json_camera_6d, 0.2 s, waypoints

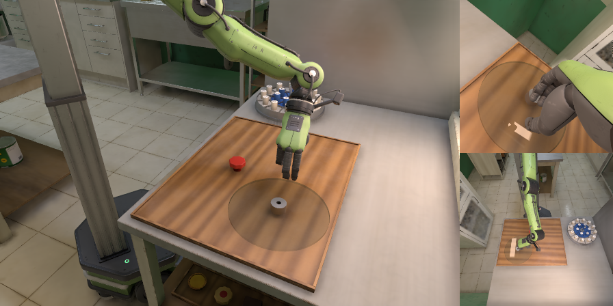R 155 42 791, 0 83 56, -39 51 -76, 27, tips 15 26 124, 24 68 125, 6 68 125, -10 40 66. Base. Camera 568, -1 -83 -56
{"arm": {"position": [0.155, 0.042, 0.791], "rotation": [0.919, 0.220, -0.326, -0.393, 0.513, -0.763], "gripper": 0.027, "thumb": [0.015, 0.026, 0.124], "index": [0.024, 0.068, 0.125], "middle": [0.006, 0.068, 0.125], "ring": [-0.010, 0.040, 0.066]}, "base": [0.000, 0.000, 0.000]}

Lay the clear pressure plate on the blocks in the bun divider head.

{"arm": {"position": [0.156, 0.041, 0.791], "rotation": [0.920, 0.217, -0.325, -0.391, 0.514, -0.763], "gripper": 0.028, "thumb": [0.015, 0.025, 0.124], "index": [0.024, 0.068, 0.125], "middle": [0.006, 0.067, 0.125], "ring": [-0.010, 0.040, 0.066]}, "base": [0.000, 0.000, -0.066]}
